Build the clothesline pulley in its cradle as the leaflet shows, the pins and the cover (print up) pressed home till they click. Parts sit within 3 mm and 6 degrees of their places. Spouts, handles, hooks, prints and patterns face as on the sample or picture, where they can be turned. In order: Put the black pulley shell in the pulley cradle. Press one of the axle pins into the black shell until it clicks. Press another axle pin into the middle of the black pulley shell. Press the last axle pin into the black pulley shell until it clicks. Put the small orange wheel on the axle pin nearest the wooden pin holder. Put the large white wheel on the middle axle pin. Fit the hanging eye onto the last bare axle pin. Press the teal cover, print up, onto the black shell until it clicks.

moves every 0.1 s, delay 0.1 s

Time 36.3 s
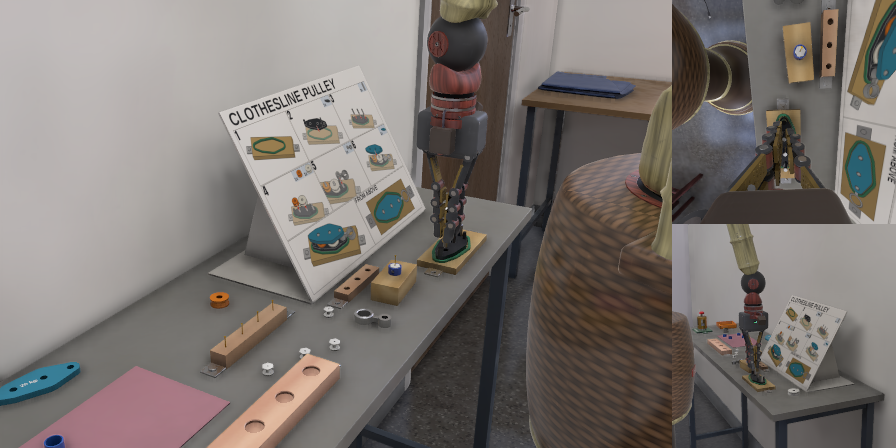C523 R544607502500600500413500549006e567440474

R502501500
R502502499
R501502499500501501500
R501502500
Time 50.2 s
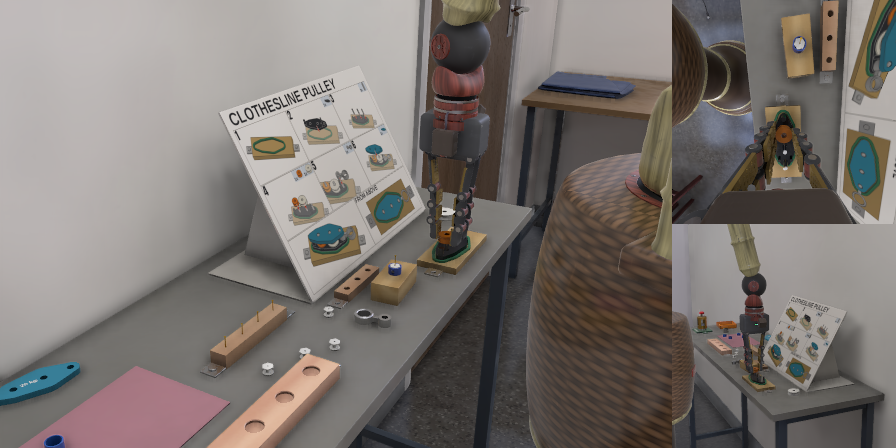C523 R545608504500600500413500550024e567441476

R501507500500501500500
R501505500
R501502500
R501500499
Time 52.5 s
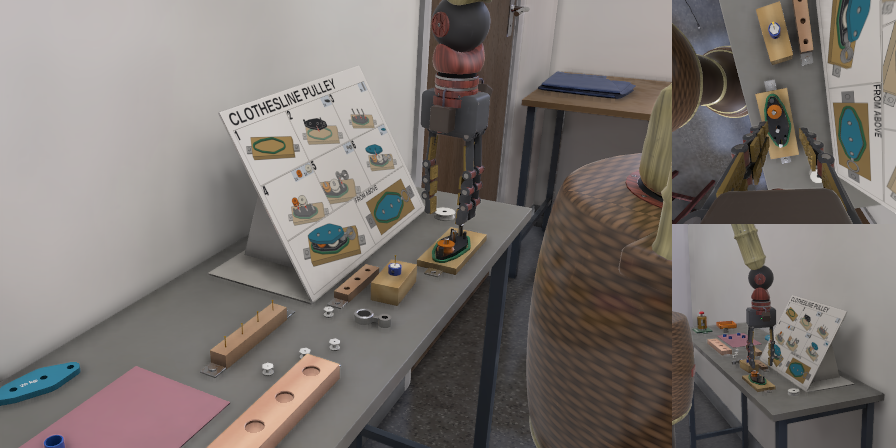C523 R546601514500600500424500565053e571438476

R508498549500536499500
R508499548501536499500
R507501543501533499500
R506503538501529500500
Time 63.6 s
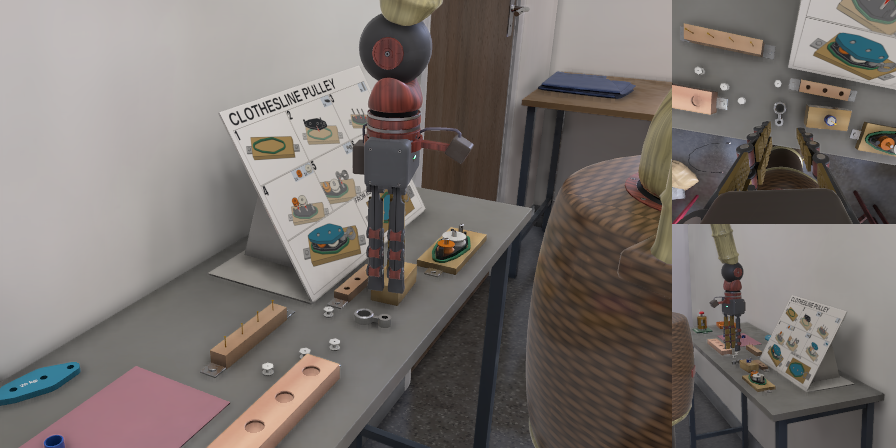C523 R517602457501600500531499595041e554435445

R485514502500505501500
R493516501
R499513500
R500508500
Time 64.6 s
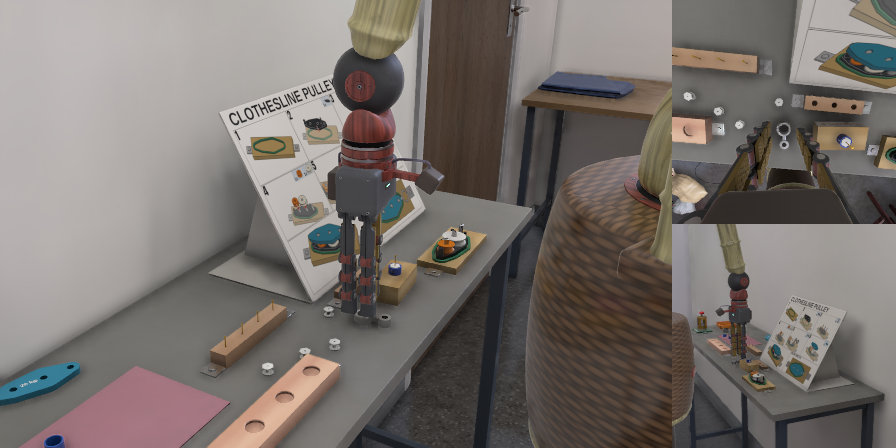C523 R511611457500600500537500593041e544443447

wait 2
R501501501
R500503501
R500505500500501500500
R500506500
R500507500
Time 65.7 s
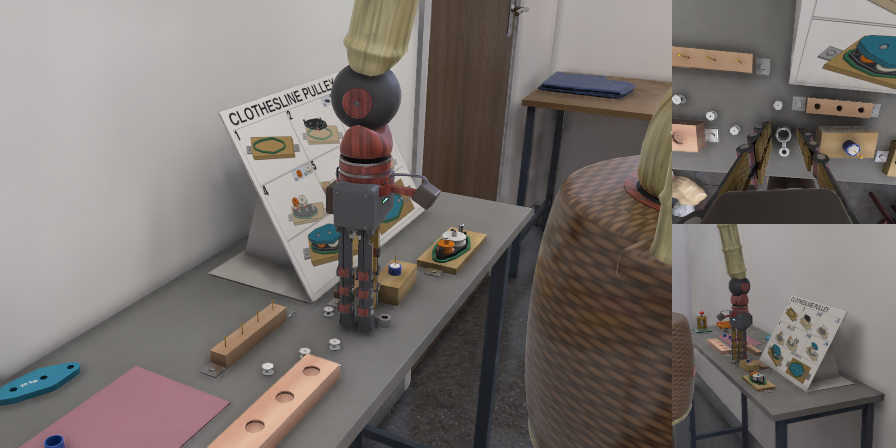C523 R510616458500600500538500593041e541448448

R501500500
hold
hold
R501498500500501500477
hold
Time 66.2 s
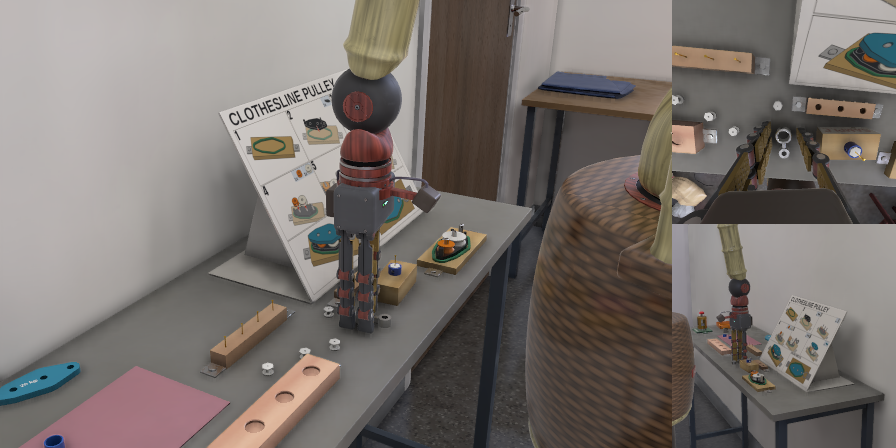C523 R510617458500600500537500593041e540448448

R502498500
hold
hold
R501498499
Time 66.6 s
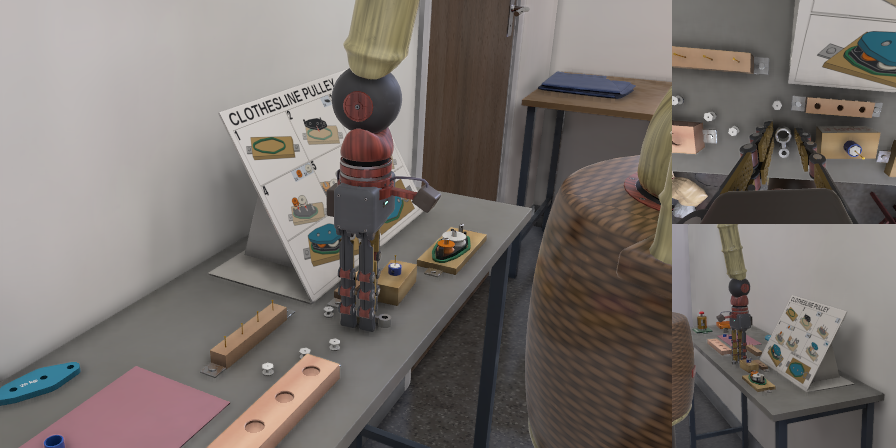C523 R510617458500600500538500592030e541448448

hold
R501498500
R501498500500500500492
hold
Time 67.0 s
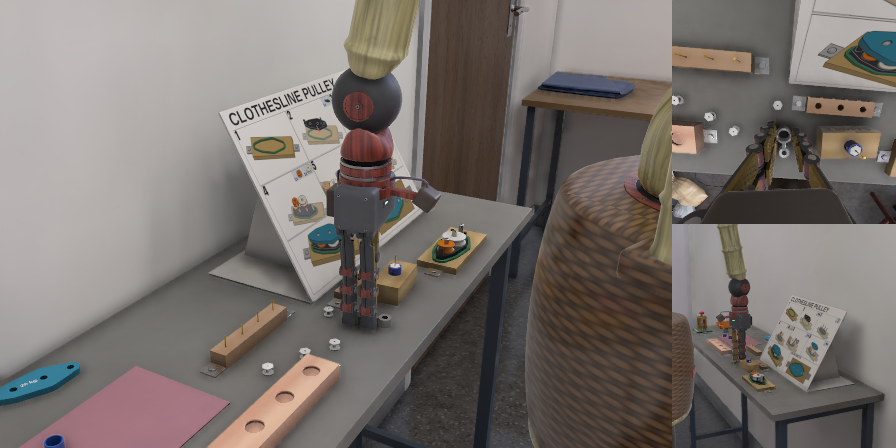C523 R510617458500600500538500592024e541448448

hold
R501492500
R502485500
R505475500500501500500
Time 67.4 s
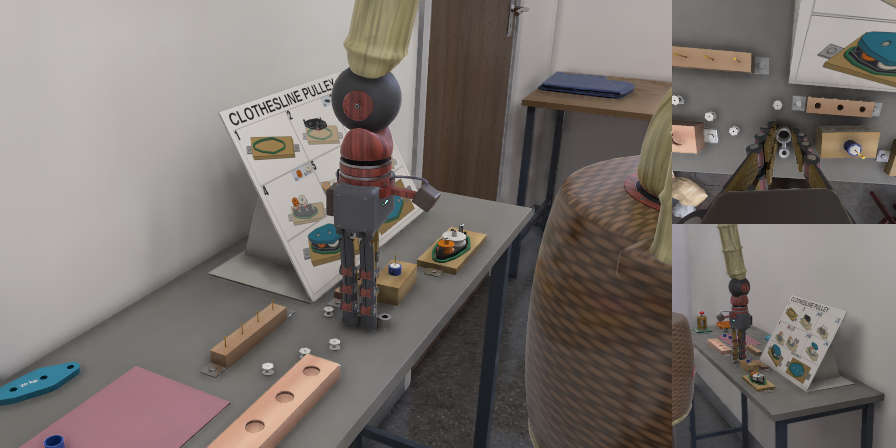C523 R510616458500600500538500592023e541447448

R510467501500503500504
R518465503500507500500
R527469506500513500500
R537475512500522499500
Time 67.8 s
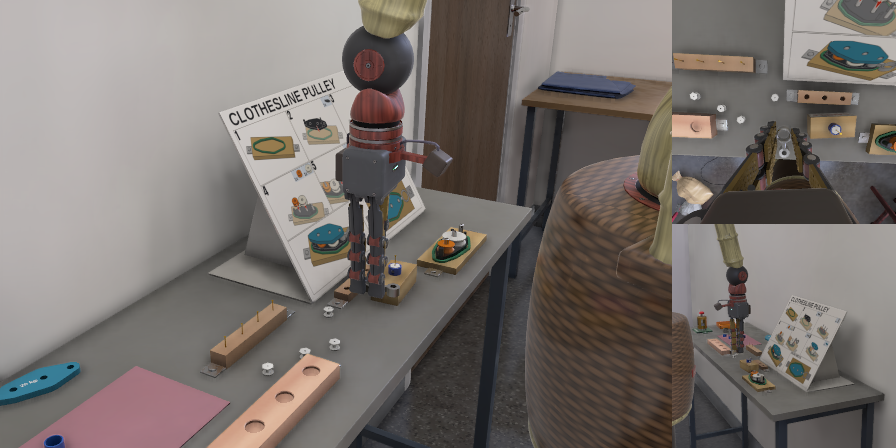C523 R514604458499600500543500590023e552437446

R544480518500529499500
R547486528500533499500
R546490537500535499500
R541495545500537499500
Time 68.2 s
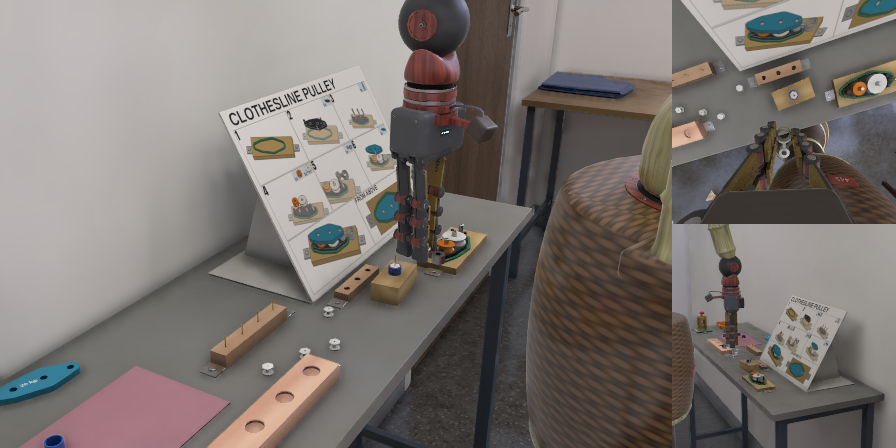C523 R532595466499600500574501567023e567429448

R535498550501537498500
R530499554501537498500
R525499557501537498500
R520500558501536498500
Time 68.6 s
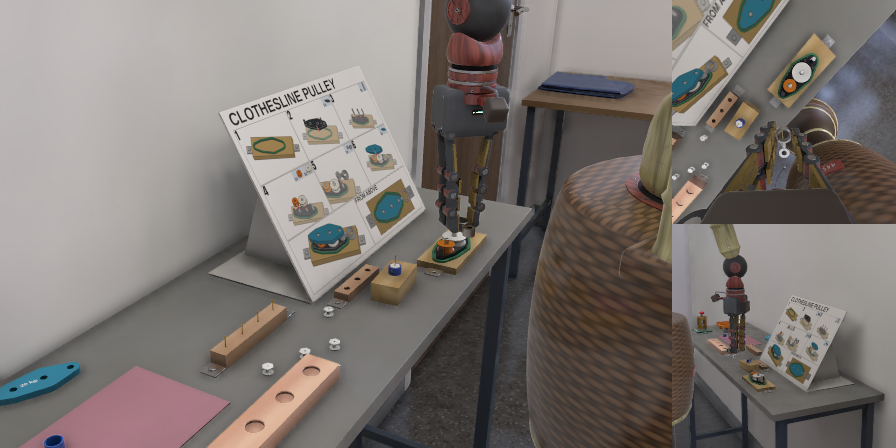C523 R547594487499600499598501518023e576429459

R517501557502534499500
R513503551502530499500
R509506544501524499500
R506510535501517499500
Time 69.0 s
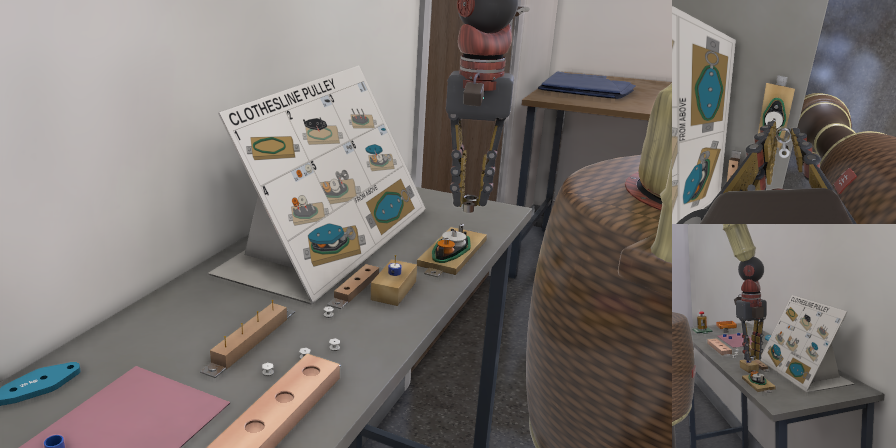C523 R554595511499600499595500469023e579432471

R504514527501510499500
R503517517501505500500
R502518509
R501514503501500500500
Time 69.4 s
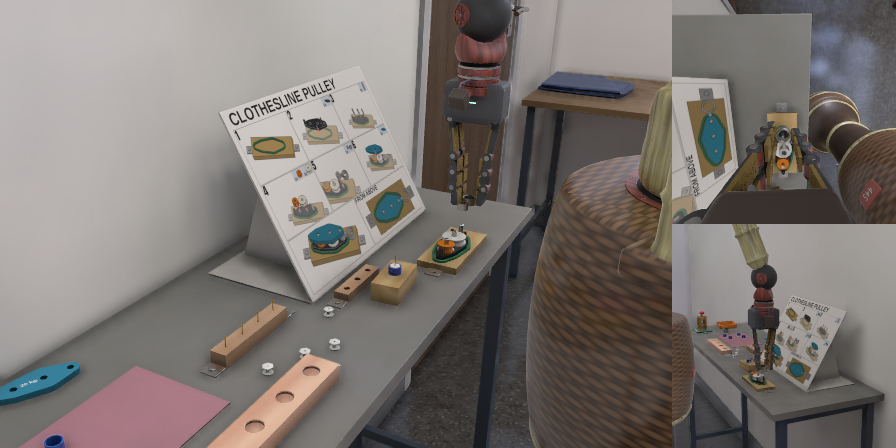C523 R556601523500600499588499452023e578438482

R500509501
R500504499
hold
hold
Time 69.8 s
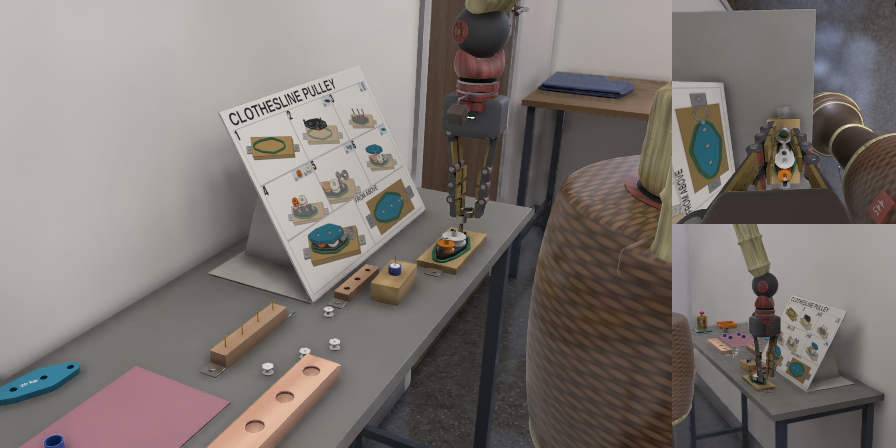C523 R556606524500600500588500452023e576442485

hold
R501500500
R501501500
R501502500
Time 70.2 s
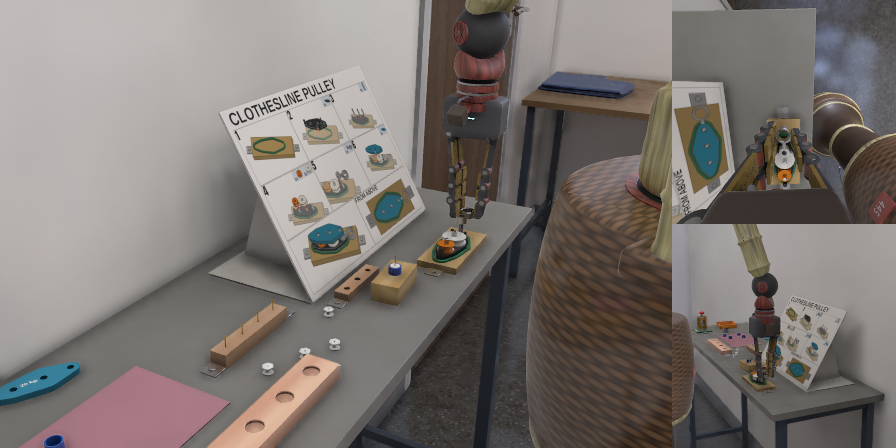C523 R556606524500600500588500452023e576442485

R501502500
R501502499
R501501499
R501500499
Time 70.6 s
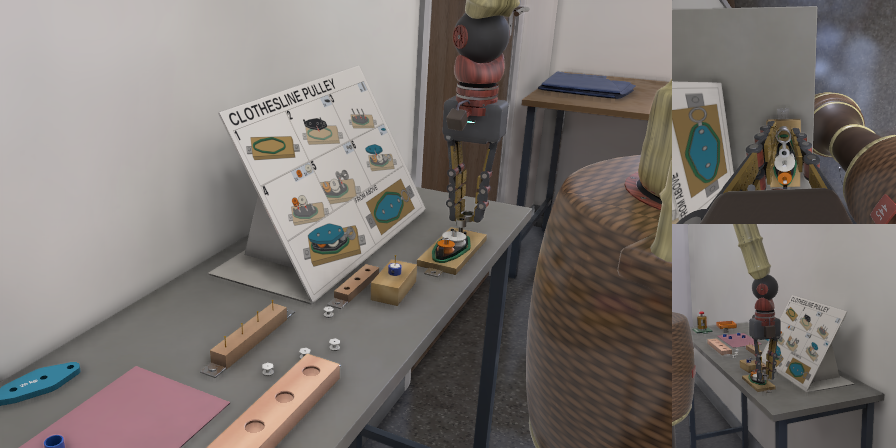C523 R557608524500600500588500452023e576443486

hold
hold
R501501500
R501504499
R500506499
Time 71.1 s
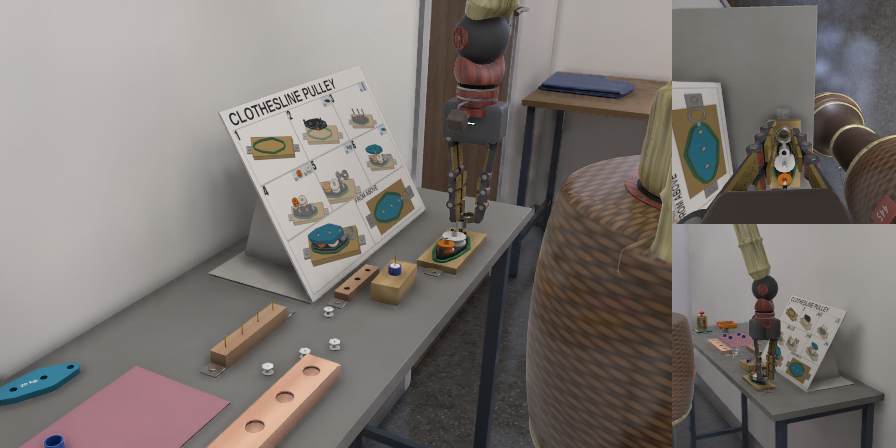C523 R557608524500600500588500452023e575444486

R500506500
R500505500
R501502499
R501500499
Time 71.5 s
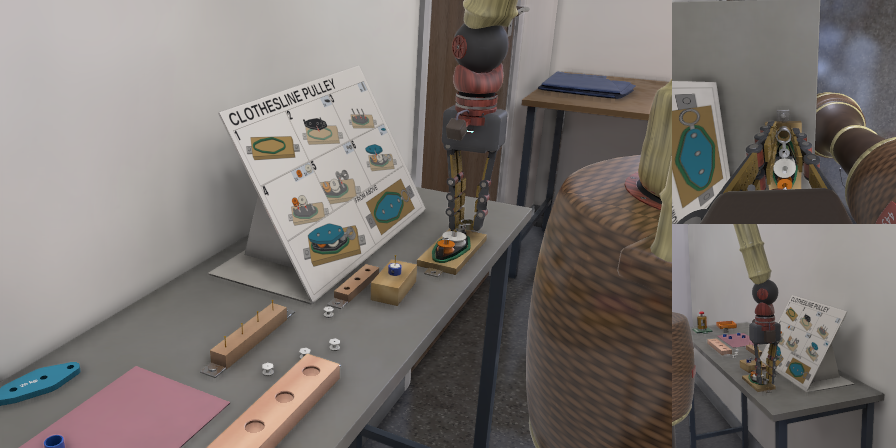C523 R556612524500600499588500452023e574446488

hold
hold
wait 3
R500498499
hold
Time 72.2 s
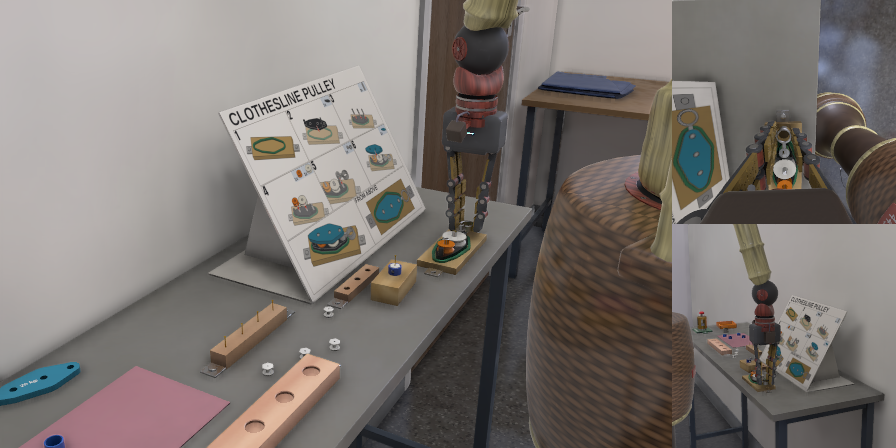C523 R557612524500600500588500452023e574446489

hold
hold
R500499499500500500513
hold
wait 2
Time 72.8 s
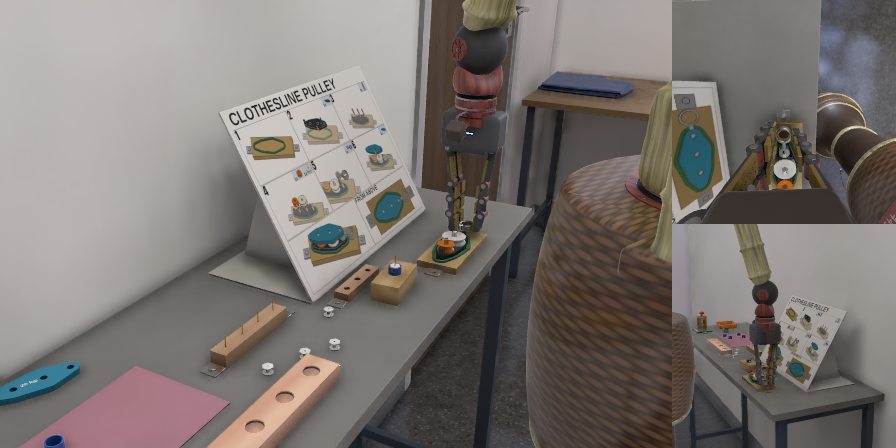C523 R556612524500600500588500452023e574446488

R501498499
hold
hold
hold
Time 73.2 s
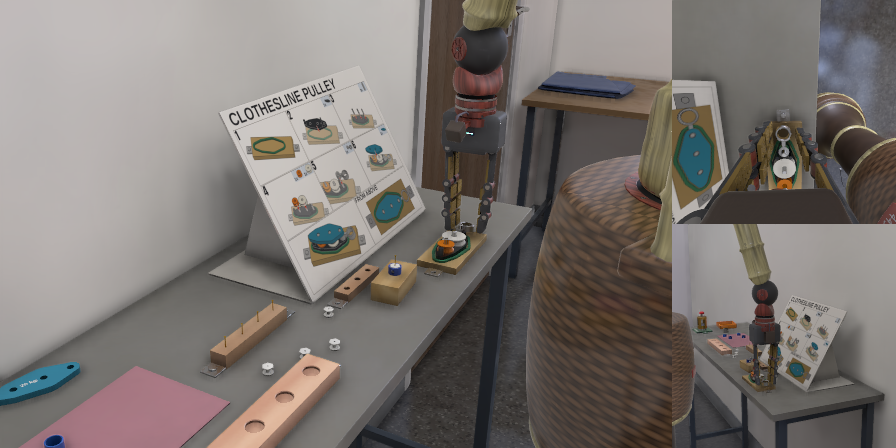C523 R556612524500600500588500452036e574446488

R501493500
R500486499500500500516
R498476496
R495470492
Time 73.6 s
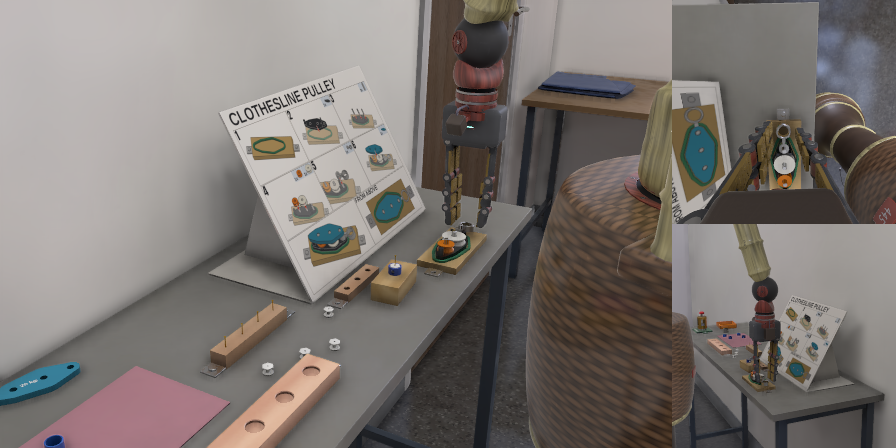C523 R556608524500600500588500452036e575444487

R488470483500497500500
R480474474500493500500
R470481465500486500500
R463487457500479501500
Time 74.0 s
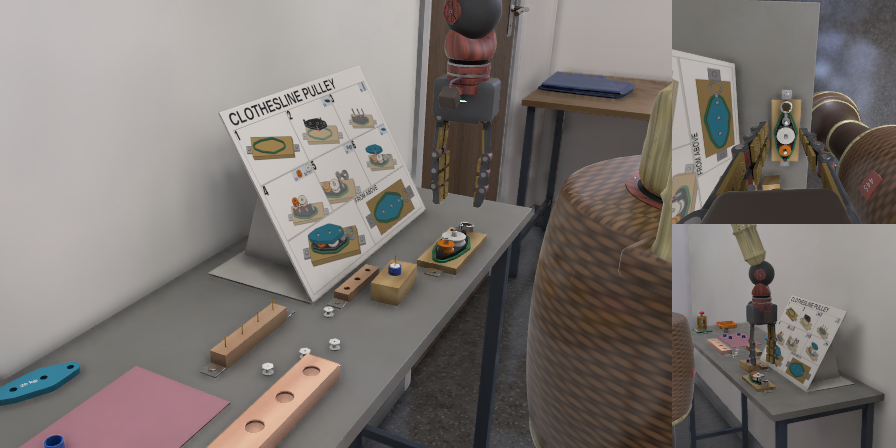C523 R549596515500600501591500459053e575435476

R459493453500473501500
R458497454499469501500
R458499454499467501500
R456499456499466501500
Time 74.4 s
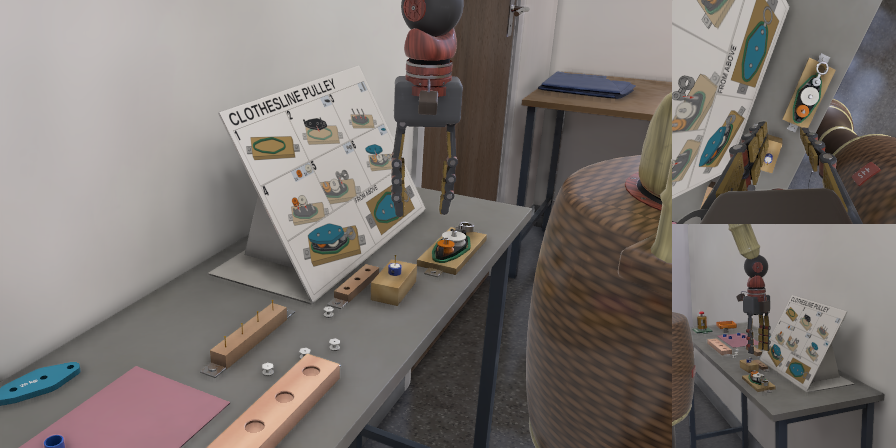C523 R531594496500600501600500499052e568432464

R455499456499466501500
R455500457499467501500
R454500458499467501500
R452499459499467501500
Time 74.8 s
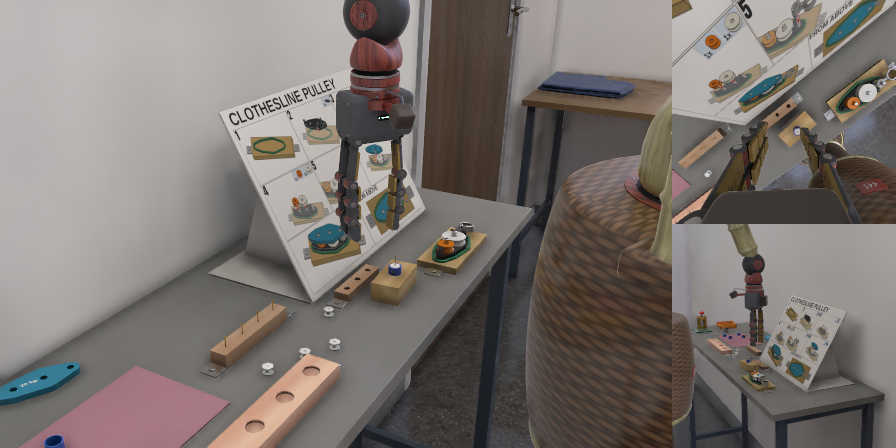C523 R511594477500600502589499546052e558433454

R451499461499467501500
R450499462499467501500
R450500463500466501500
R449500463500466502500
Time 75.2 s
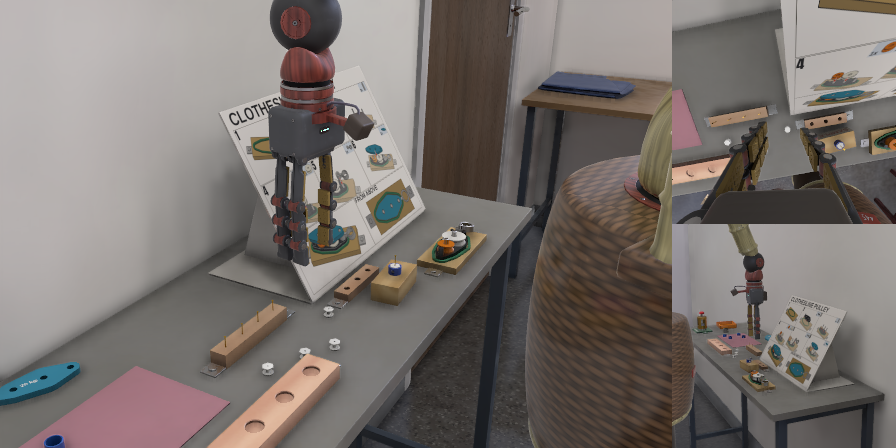C523 R490594460499600502556499583052e547437445

R448499464499467501500
R447499466499467501500
R446499467500467501500
R446500468500467501500
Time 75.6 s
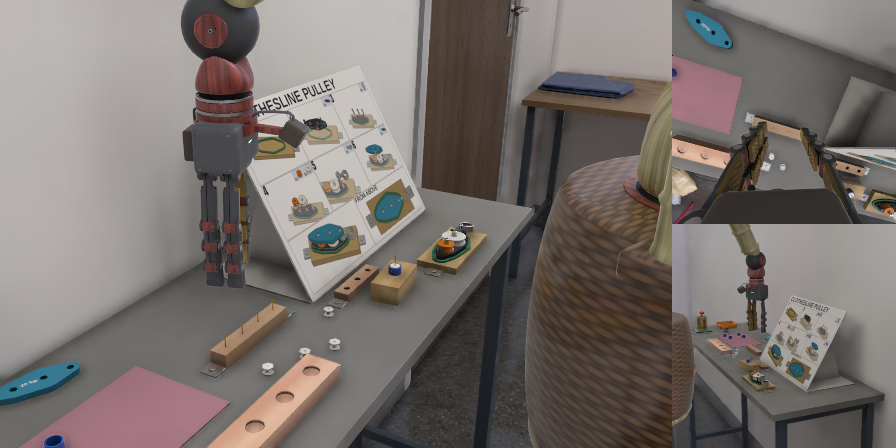C523 R467594445498600502510498599052e535443437

R445499469500467501500
R446500470500467501500
R447502472500469501500
R449505474500472501500
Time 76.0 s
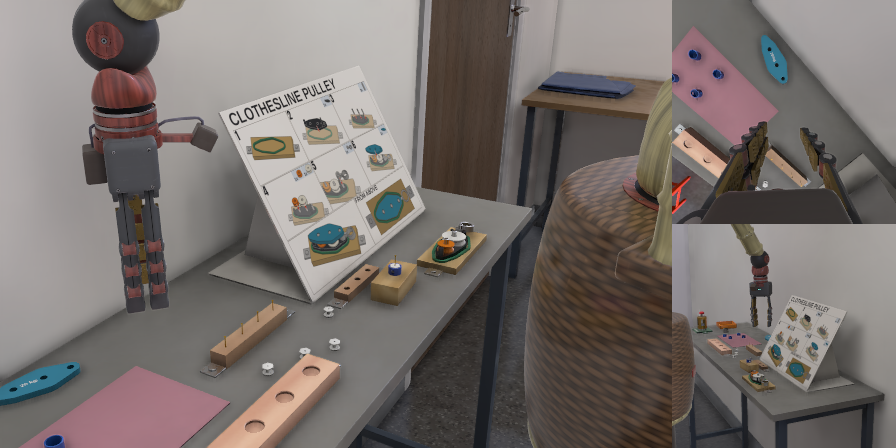C523 R443595432498600502462497592052e523452430

R454509478500478501500
R460513482500484501500
R470516487500490502500
R479519491500495502500
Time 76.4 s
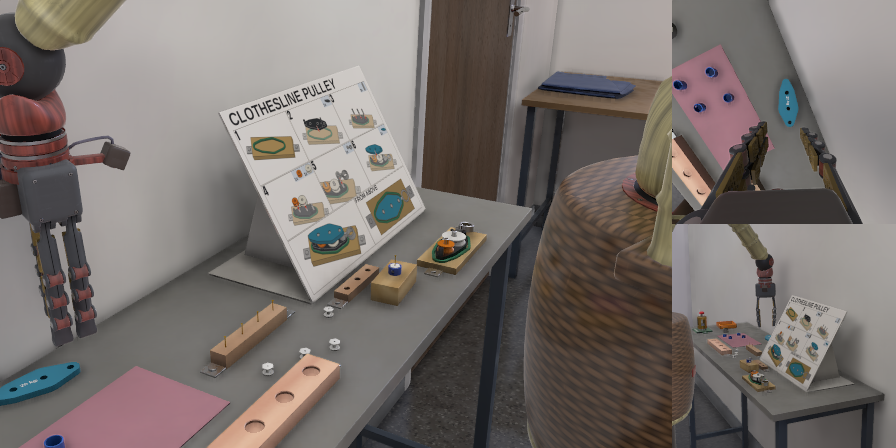C523 R423600423498600502436497577052e511466425

R488521495
R494521497500499501500
R499515499
R501509500
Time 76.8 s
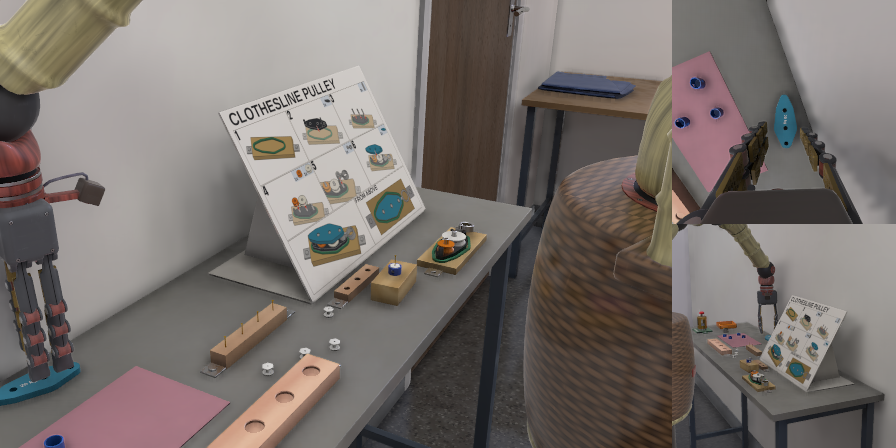C523 R418609421497600502433497575052e505477423

hold
R502500500
hold
hold
hold
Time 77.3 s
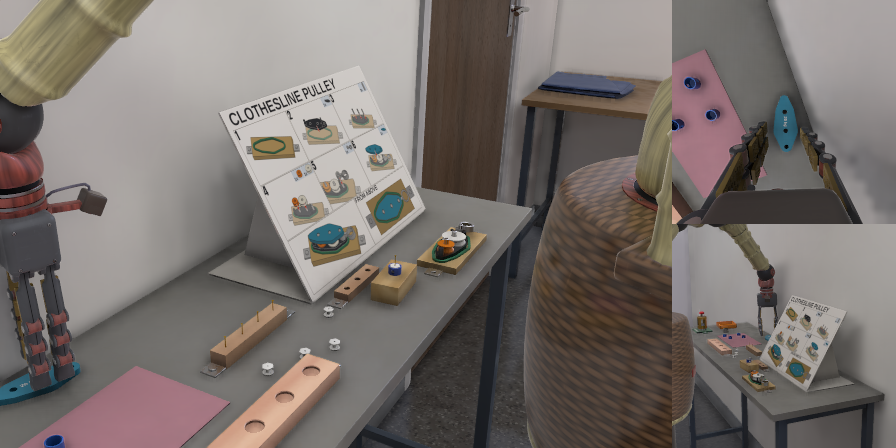C523 R418611421497600502434496575052e505478423

hold
R502498501
R502497501
hold
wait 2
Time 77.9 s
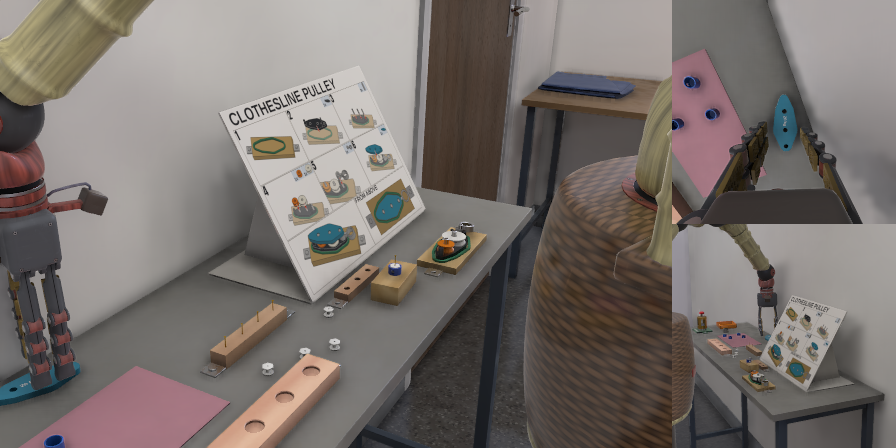C523 R418611421497600502434496575052e505478423

R501501500
R500503501
R499505502
R499504502
R501505501
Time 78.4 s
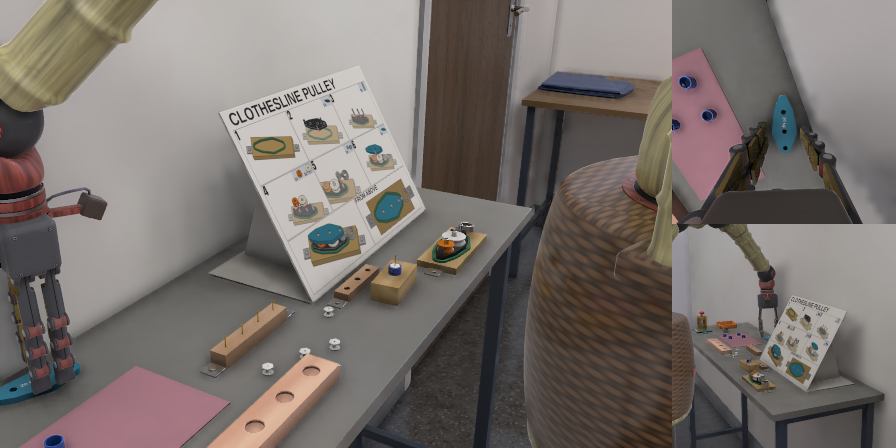C523 R417613422497600502434496575052e504480424

R501505500
R502504500
R501502500
R501500500
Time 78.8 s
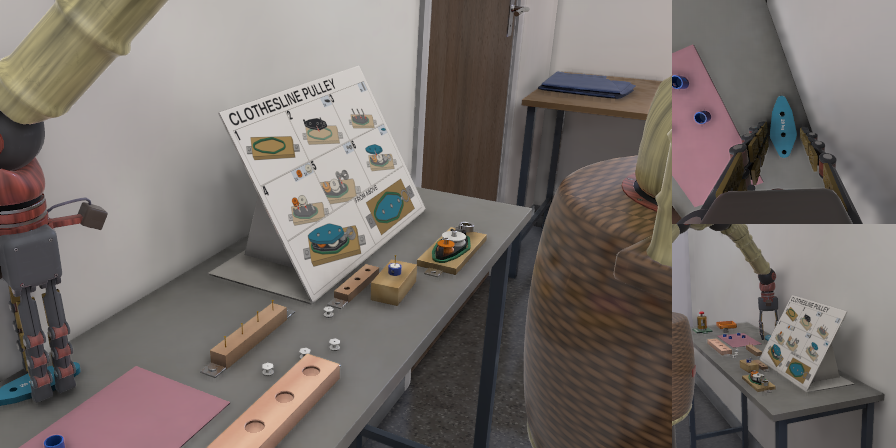C523 R417616422497600502434496575052e503482424

R501500500
hold
hold
R502498500500500501483
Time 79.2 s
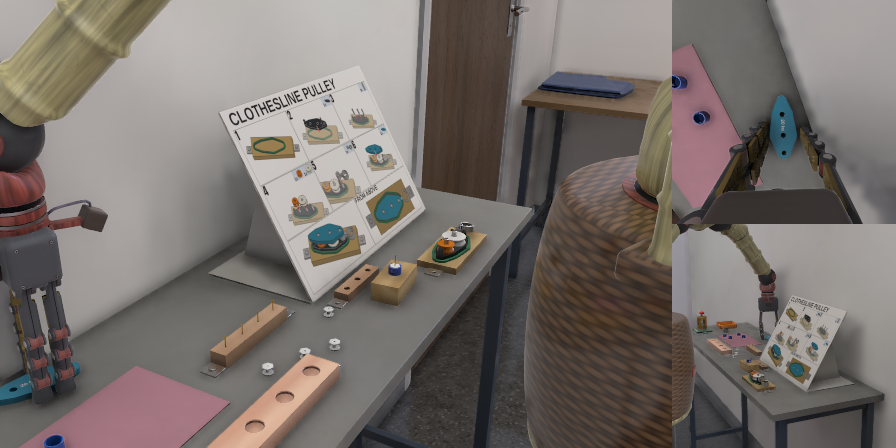C523 R417616422497600502434496575052e503483424

R502497499
hold
R501497500
hold
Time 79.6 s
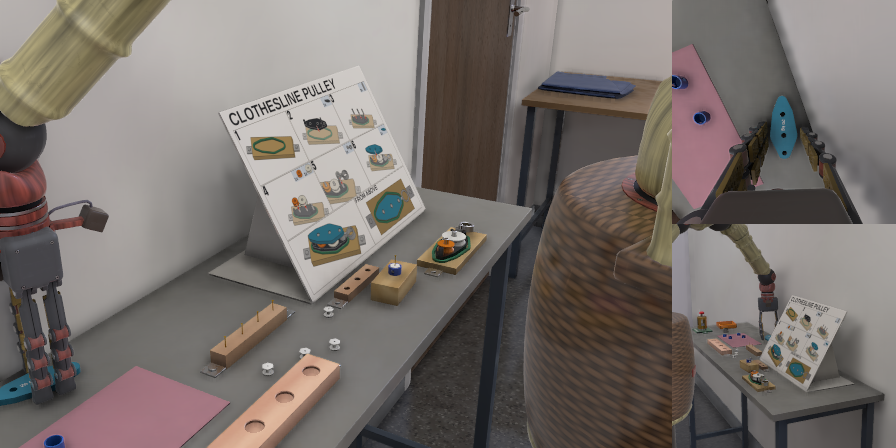C523 R417616422496600502434496575052e503482424

hold
hold
hold
R502492499500500500492
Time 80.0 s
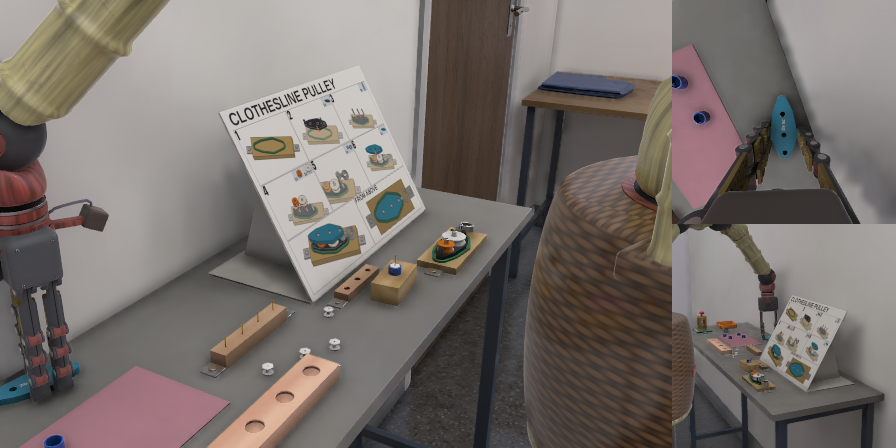C523 R417616422496600502434496575042e503482424

R502484500
R505472501
R511465503
R521463507500499500500
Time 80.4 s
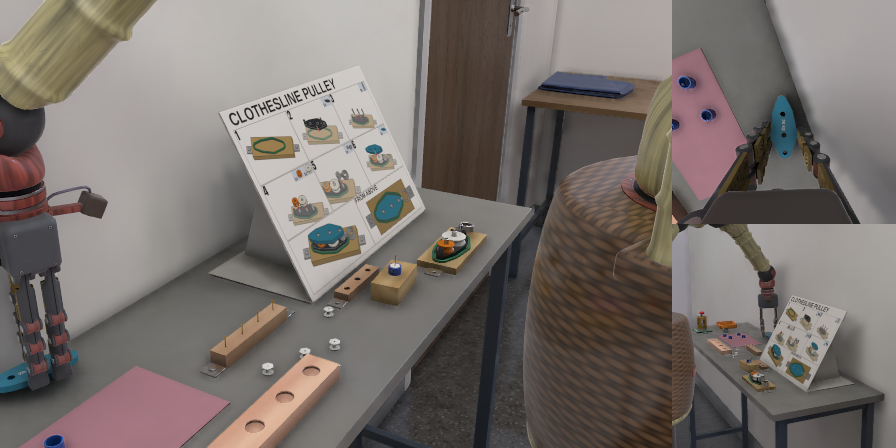C523 R418610422496600502434496575041e505477424

R532467511
R542474515500498499500
R548480518500497499500
R552488520500497499504
